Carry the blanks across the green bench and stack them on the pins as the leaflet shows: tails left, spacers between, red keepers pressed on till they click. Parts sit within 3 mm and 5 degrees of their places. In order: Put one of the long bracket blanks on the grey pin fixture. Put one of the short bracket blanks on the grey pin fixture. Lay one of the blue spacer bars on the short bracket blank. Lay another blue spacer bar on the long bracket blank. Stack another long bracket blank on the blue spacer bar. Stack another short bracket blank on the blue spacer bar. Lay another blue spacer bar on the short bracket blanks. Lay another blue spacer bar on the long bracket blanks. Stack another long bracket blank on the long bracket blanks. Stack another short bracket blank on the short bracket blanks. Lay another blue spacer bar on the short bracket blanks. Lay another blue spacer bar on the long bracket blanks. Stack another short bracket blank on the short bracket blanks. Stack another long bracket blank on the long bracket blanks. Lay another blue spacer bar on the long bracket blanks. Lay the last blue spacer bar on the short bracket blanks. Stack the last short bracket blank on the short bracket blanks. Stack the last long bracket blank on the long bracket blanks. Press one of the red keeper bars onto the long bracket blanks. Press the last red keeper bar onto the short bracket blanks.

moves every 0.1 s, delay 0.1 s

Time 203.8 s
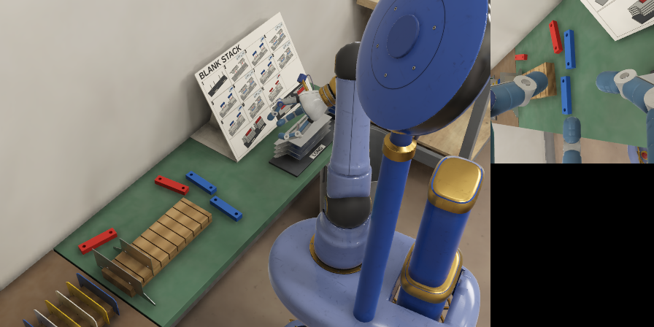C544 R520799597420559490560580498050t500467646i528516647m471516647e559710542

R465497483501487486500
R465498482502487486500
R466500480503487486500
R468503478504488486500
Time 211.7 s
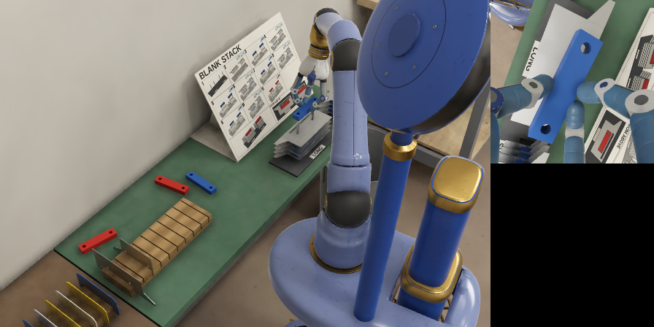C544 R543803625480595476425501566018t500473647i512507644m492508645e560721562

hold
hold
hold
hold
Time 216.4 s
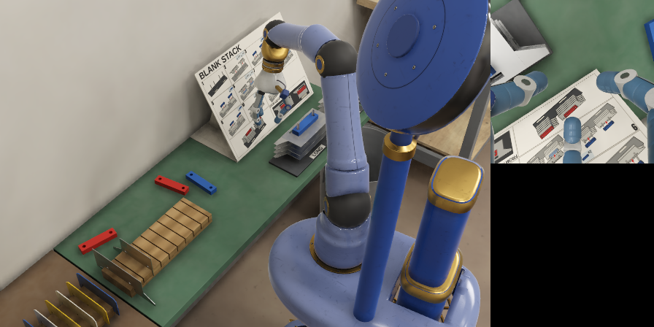C544 R509802606490597479401491507050t500467646i528517646m471517646e549715551

R460506477504482501500
R460508478505482501500
R460508478505482501500
R460510477505482501500
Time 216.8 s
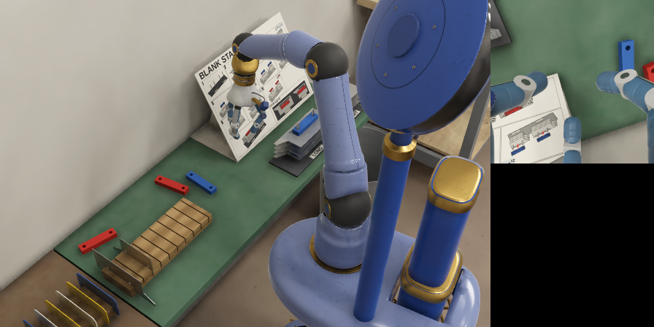C544 R494805598494598483402491482050t500467646i528517646m471517646e544715550

R461511477505483501500
R462514478505483501500
R463517479505482501500
R468524481505482501500
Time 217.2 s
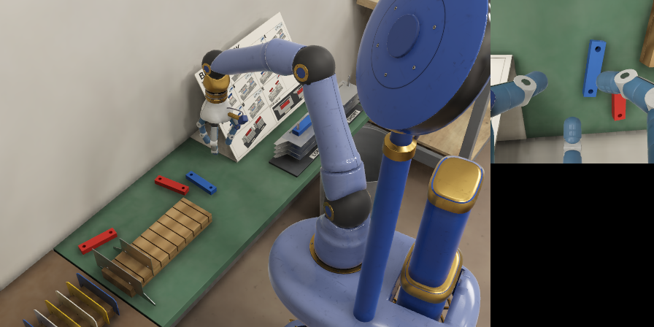C544 R476810588498599490410493456050t500467646i529517646m471517646e537716549

R474531484505482501500e483511508
R483536490505483501500e486512509
R491536495505485501500e488511508
R498528497504489501500
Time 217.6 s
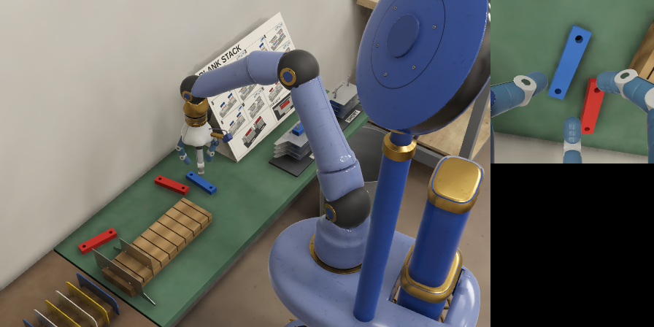C544 R464825582499600497428497431050t500467646i529517646m471517646e527723553

R500518499502493501500
R501508500
hold
R500500500501500500500
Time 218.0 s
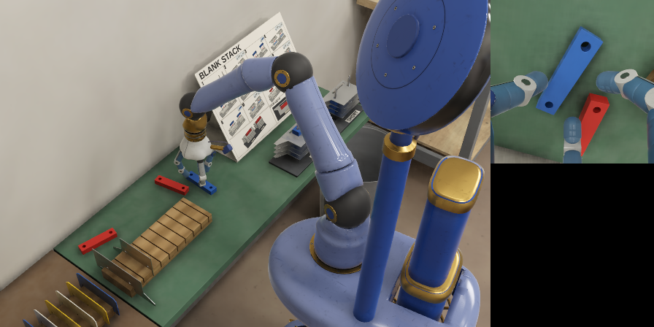C544 R464832581499600499434499425050t500467646i529517646m471517646e526724554

hold
hold
R501508500
R502516500t500502500i498499500m502499500
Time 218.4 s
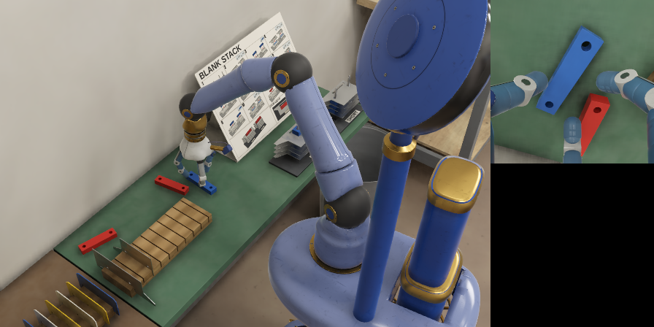C544 R464832581499600500434499425050t500467646i529517646m471517646e526724554

R501518500t500505500i496498500m504497500
R500515500
R500509500t500504500i496498500m504497500
Rt500504500i496497500m504498500
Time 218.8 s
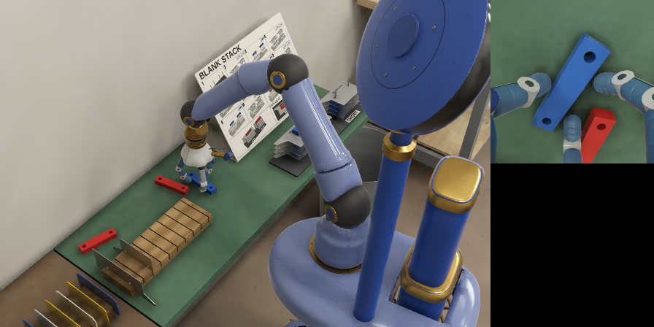C544 R464839581499600500434499425043t500471646i526515646m474515646e524727556

Rt500504500i496497500m504498500
R500500500t500504500i496498500m504498500
R500500500t500502500i496498500m504498500
Rt500499500i496497500m501499500
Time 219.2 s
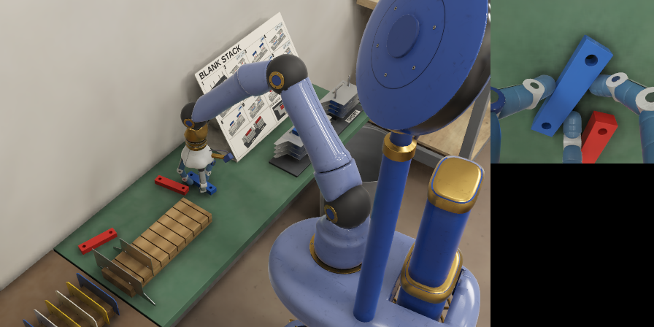C544 R464840581499600500434499425034t500475647i522513647m478513647e523727556

Ri496497500m499500500
Ri495497500
Rt500503499i497498499m503498499
Rt500508497i493496496m509495496
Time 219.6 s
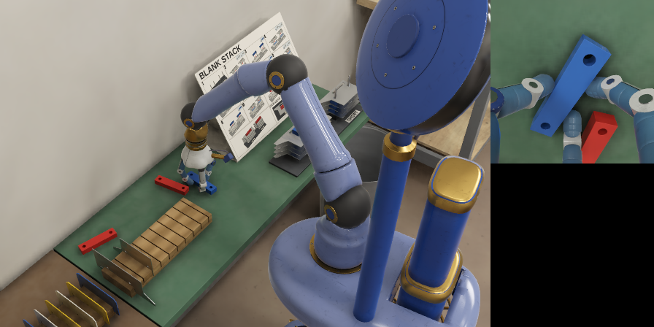C544 R464840581499600500434499425032t500473647i518511647m479512647e523727556

R500498500t500512496i489493494m514492494
R500490500t500512495i489492493m512492494
R500481500t500512496i492491495m507493497
R500475500t500513495i495491496m504493497
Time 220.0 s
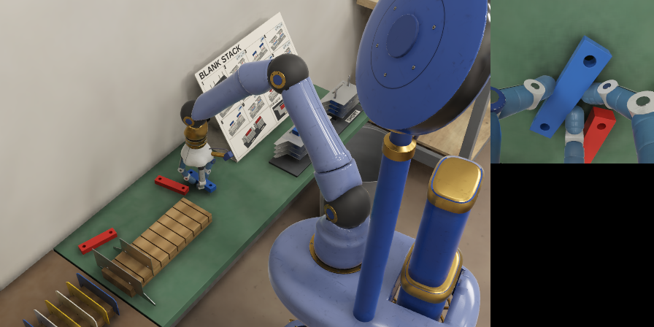C544 R464837581499600500434499425022t500475646i512510644m487510644e524726556

R500474500t500512496i496491497m503493498
R500483500m503492498
Ri492493496m507493496
hold
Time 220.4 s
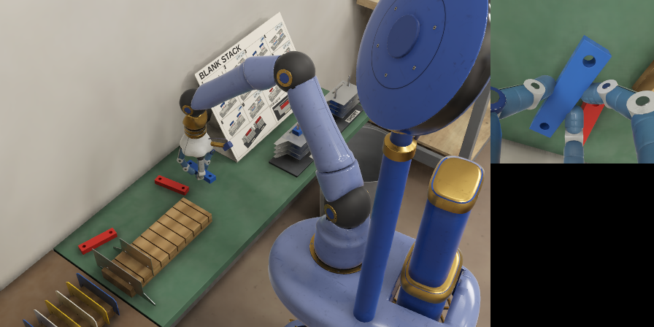C544 R464828581498600500434499425022t500475647i512510645m487510644e527722553

hold
R500488500500503499500
R502475502500507499500i494492496
R510465508500511500500
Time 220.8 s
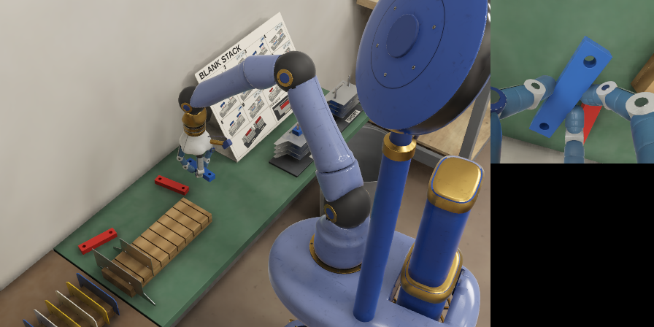C544 R464825581499600500432500427021t500475647i511510644m488510644e527722552

R519461515500513500500
R529468523500515499500
R538479529500515499500
R542486533500515499500
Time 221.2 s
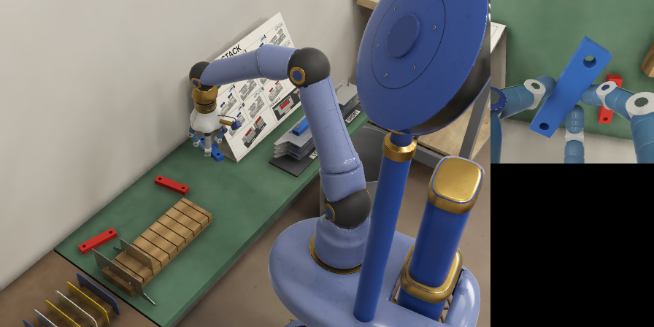C544 R474811589499600501418500442021t500475647i511510644m488510644e535716547

R543488533500515499500i495491496m506493496
R543489533500515499500
R543490533500515499500
R544490534501516499500
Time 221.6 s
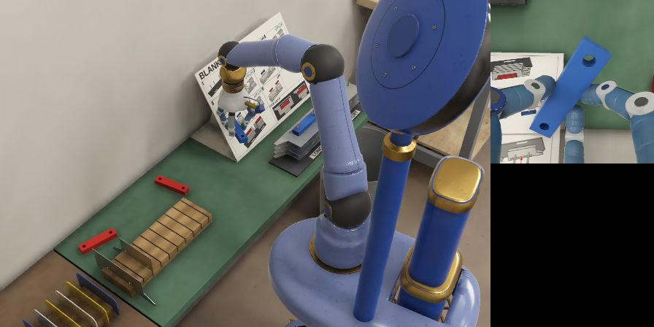C544 R493806603500600501407500462021t500475647i511510644m488510644e542714547

R544491534501516499500i494493495
R543492533501515499500
R543493534500515499500
R544493534500515499500
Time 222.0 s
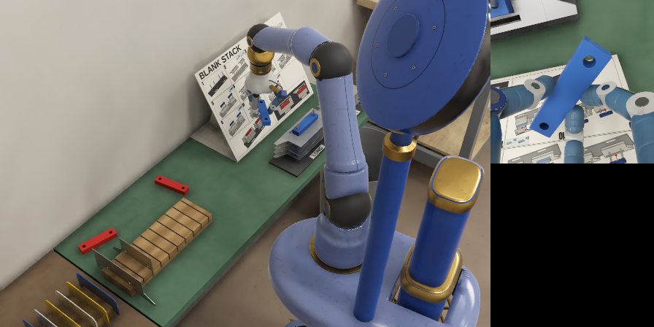C544 R514801620501600501401501488021t500475647i510510644m488510644e549715551

R544494534501515499500
R544494533501515499500
R543495533501515499500
R544496534501515500500
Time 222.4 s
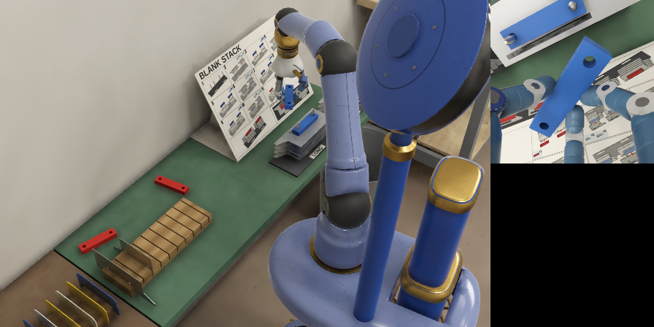C544 R531799633502600501400502508021t500475647i510510644m488510644e552717556

R544497534501515500500
R544497534501516499500
R543498533500516499500i495492497
R544499533500515499500
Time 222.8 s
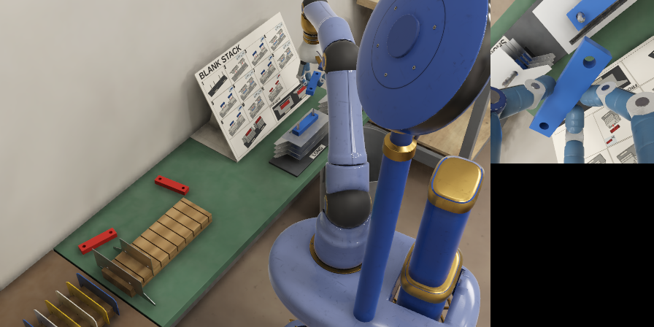C544 R551797648502600501405502531021t500475647i510510644m488510644e556724566

R544500534501515499500
R542505532502515499500
R537511528501514499500
R523518518501511499500
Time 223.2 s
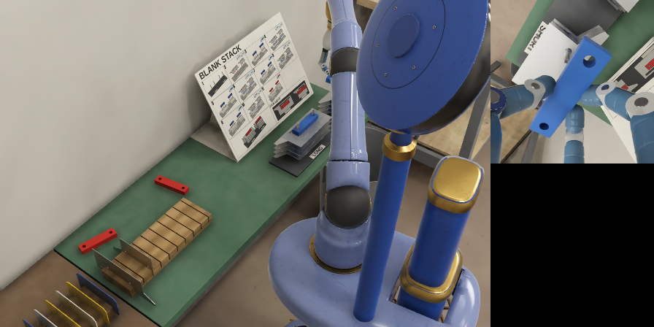C544 R569798662503600500414503552021t500475647i510510644m488510644e562738579

R510521509501507499500
R503513502501504500500
hold
hold
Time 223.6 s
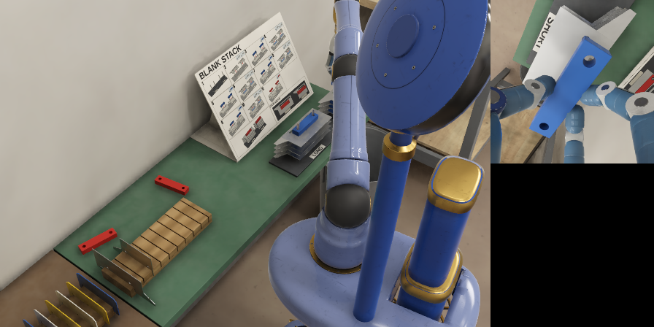C544 R574805665503600500420503560021t500475647i510510644m488510644e565747585

hold
R499499500
hold
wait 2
R501504502499500498500
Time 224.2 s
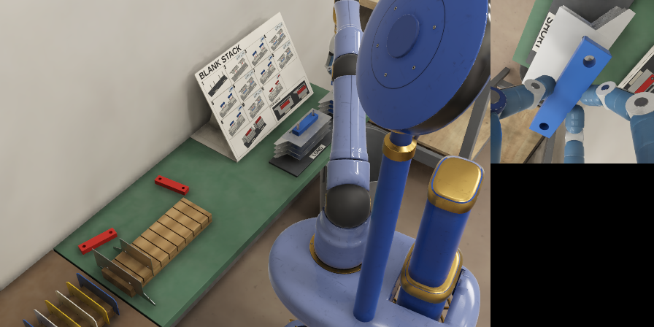C544 R573805665504600501420502560021t500475647i510510644m488510644e565746584

R501508504498500496500
R501511503498500497500
R500512500
R500516499
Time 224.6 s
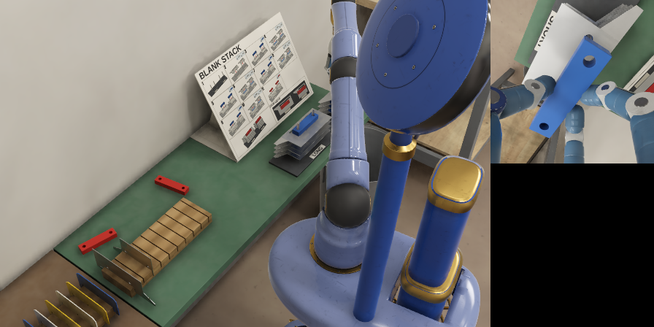C544 R574808667507600499420507560021t500475647i510510644m488510644e564750587

R500522499i496491496m506493496
R500525500i500491498m504493497
R500521500t500512496i497493498m503494498
R500508500i495498499m503498500
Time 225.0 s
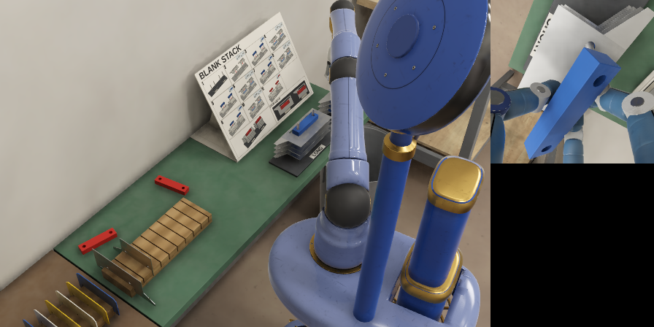C544 R574816667507600498420507560006t500484643i508503641m493505641e564750587

Rt500503500m503498500
R500500500i495499498m504498499
Rt500503499i495498498m505498498
Rt500504499i494498498m505498498
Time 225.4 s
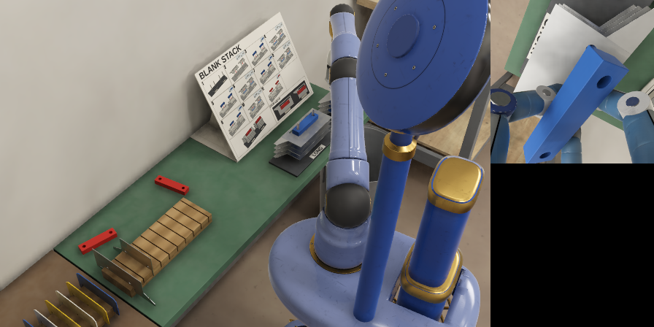C544 R574818667507600499420507560001t500488643i506502642m493503642e564751587

Rm505498498
R500499499m506498498
Rm505498498
R500499499t500502500i496499498m504499499
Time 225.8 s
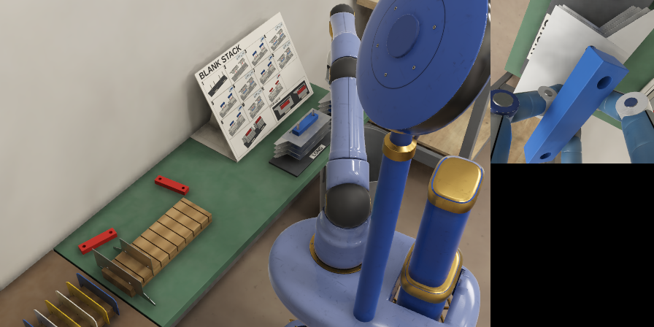C544 R574818666507600499420507560000t500489643i506502643m494503642e564750587

R500500499t500500501i499500500m501500500
R500500499t500496502i505504502m495503502
Rt500494502i509506503m492505503
Rt500494502i509506503m491505503
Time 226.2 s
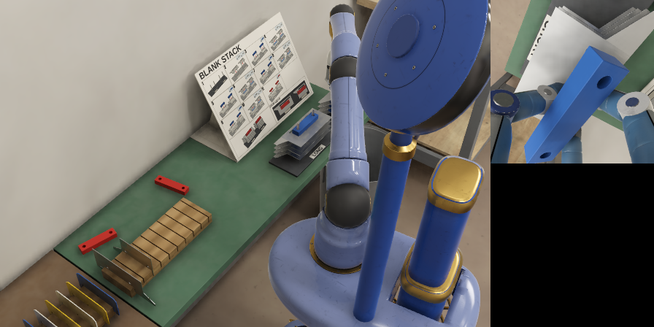C544 R574818666507600499420507560009t500486645i510505644m490506644e564750586

Rm494504502
Rt500496501i504503501m496503501
hold
Rt500497500i503501500m497502500
Rt500498500i503501500
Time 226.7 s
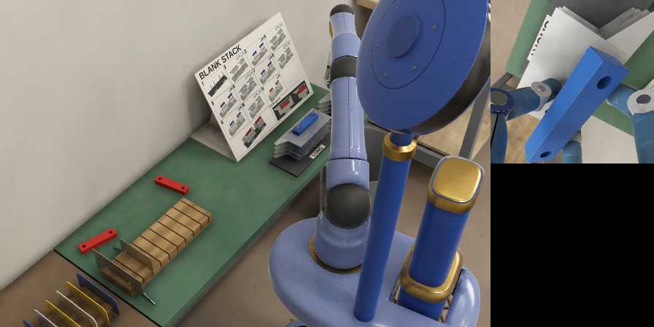C544 R574818666507600499420507560023t500480647i517510646m483510646e564750586

R500499499i502501500
hold
Rt500498500i502501500m498501500
R500500500i502501500
Rt500498500
hold
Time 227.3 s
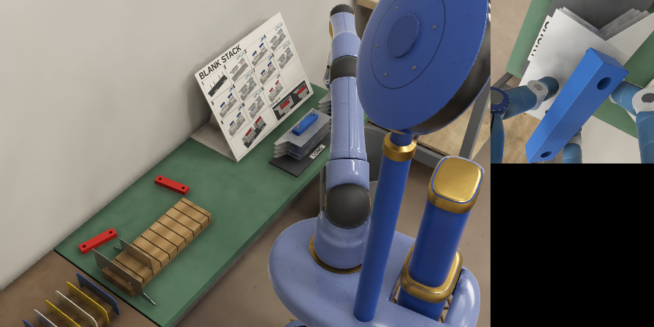C544 R574818666507600499420507560030t500477647i520512646m480512646e564749586

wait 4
R501500500
hold
hold
hold
R500500499
R501500498
R502500498
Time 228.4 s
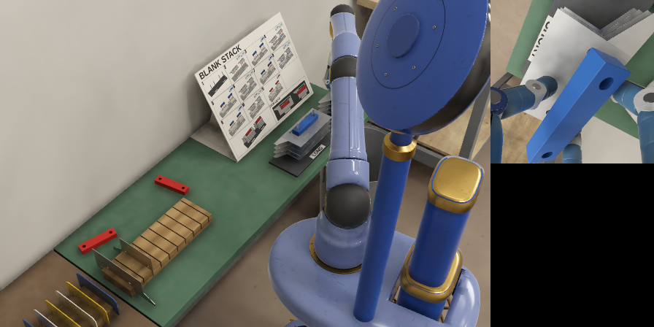C544 R574818666507600499420507560031t500476647i521512647m480512646e564749586

hold
R501499499
hold
hold
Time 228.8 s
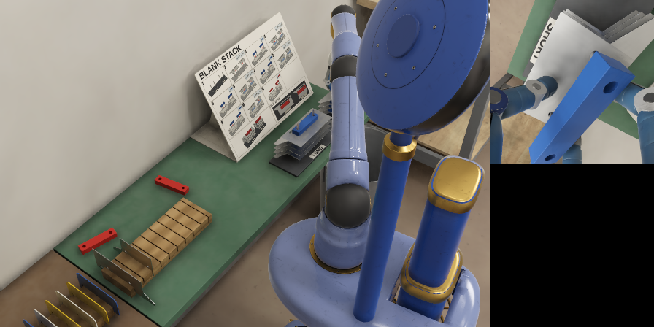C544 R575818665507600499420507560031t500476647i521512647m480512646e564748585

hold
R501500500
R501500499
R502500498
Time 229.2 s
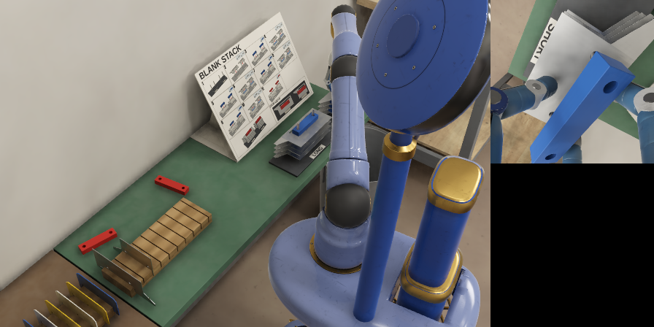C544 R575818665507600499420507560031t500476647i521512647m480512646e564748585

hold
hold
hold
Rm499500500
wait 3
R499500501t500498500i502501500m498500501
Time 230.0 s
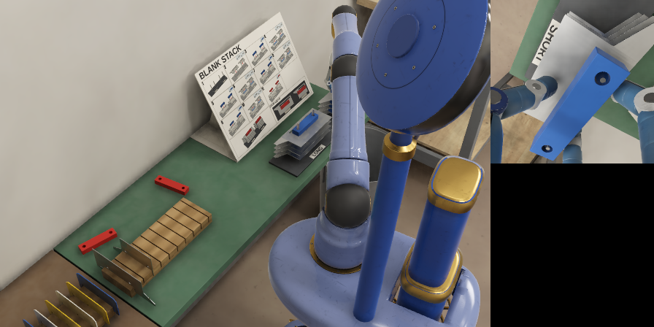C544 R575818665507600499420507560032t500476647i521512647m479513646e564748585

R498500501
R498500501t500497500i503501500m497501500
R498499501i502501500
R498499501t500498500
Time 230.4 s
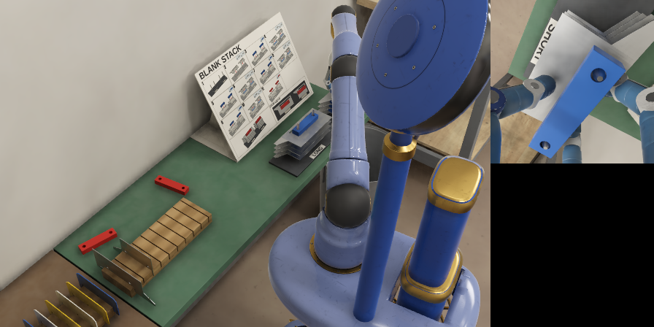C544 R575818665507600499420507560036t500474647i523513647m477513647e564748585

R498500501t500498500i502501500m498501500
R498500501t500498500i502501500m498501500
R499499501t500497500i502501500m498501500
R499499501i502501500m498501500
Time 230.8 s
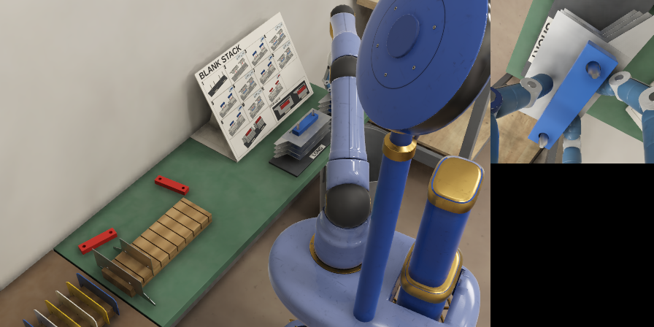C544 R574818666507600499420507560042t500471647i525514647m475514647e564749586

R499499501t500497500i502501500m498502500
Ri502501500m498501500
hold
hold
